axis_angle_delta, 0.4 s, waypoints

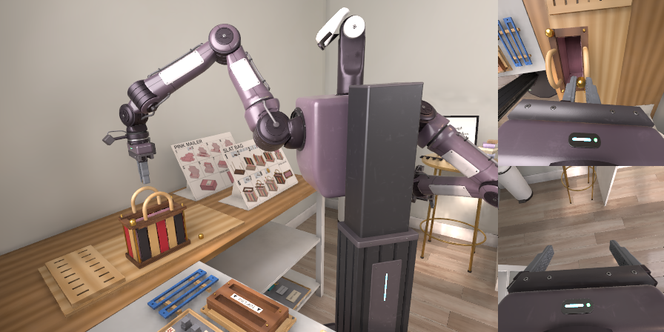R 323 -478 -6, 40 -55 -73, -81 -59 0, 110. L 203 621 260, 0 0 -100, 89 45 0, 17. Base. Camera -743 419 542, 95 -14 -27, -16 -98 -6

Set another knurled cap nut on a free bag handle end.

right position: 0.0 0.1 0.1
left position: -3.3 7.1 -3.7; rotation: 0.00 -0.01 1.00 8.1; gripper: 0.0
